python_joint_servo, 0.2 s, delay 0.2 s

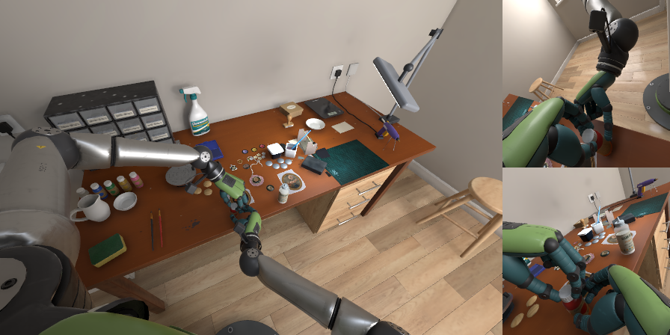R joints 32 0 -88 76 142 50 -21, 456 244 36, 30 83 -46, 94 -34 0, 24, tips 15 24 125, 24 64 126, 7 61 125, -10 41 65, -21 40 59. L joints 73 62 -104 96 118 -42 -72, 456 257 79, 0 0 -100, -9 100 0, 16, tips 15 -31 124, 23 -62 125, 6 -62 126, -10 -43 56, -22 -42 51. Camera 122 33 702, 62 29 -73, 42 -91 0
right.servo_j([0.557, -0.003, -1.540, 1.319, 2.476, 0.873, -0.366])
right.gripper.move(0.024)
right.move_thumb(0.015, 0.024, 0.125)
right.move_index(0.024, 0.064, 0.126)
right.move_middle(0.007, 0.061, 0.125)
right.move_ring(-0.010, 0.041, 0.065)
right.move_little(-0.021, 0.040, 0.059)
left.servo_j([1.275, 1.084, -1.822, 1.677, 2.063, -0.739, -1.261])
left.gripper.move(0.016)
left.move_thumb(0.015, -0.031, 0.124)
left.move_index(0.023, -0.062, 0.125)
left.move_middle(0.006, -0.062, 0.126)
left.move_ring(-0.010, -0.043, 0.056)
left.move_little(-0.022, -0.042, 0.051)

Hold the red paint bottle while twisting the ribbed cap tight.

right.servo_j([0.558, -0.008, -1.540, 1.315, 2.476, 0.869, -0.367])
right.gripper.move(0.030)
right.move_thumb(0.015, 0.021, 0.125)
right.move_index(0.024, 0.067, 0.126)
right.move_middle(0.007, 0.064, 0.125)
right.move_little(-0.021, 0.040, 0.058)
left.servo_j([1.274, 1.081, -1.821, 1.677, 2.063, -0.743, -1.266])
left.gripper.move(0.001)
left.move_thumb(0.014, -0.055, 0.115)
left.move_index(0.022, -0.051, 0.121)
left.move_middle(0.006, -0.050, 0.120)
